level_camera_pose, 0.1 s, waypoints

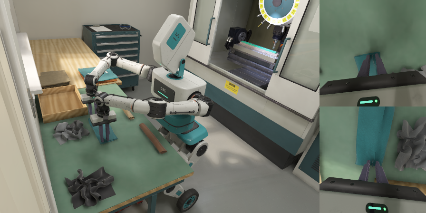R -362 815 1178, 0 100 0, -86 0 -50, 21. L -246 817 966, 0 100 0, -87 0 -50, 20. Base. Camera 837, 4 51 86, 100 -8 0
R410704545500600500414500450021 L439704492500600500413500450020 B500500500

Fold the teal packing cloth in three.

R410704545501600500414501450021 L439705491501600500413501450020 B499500500
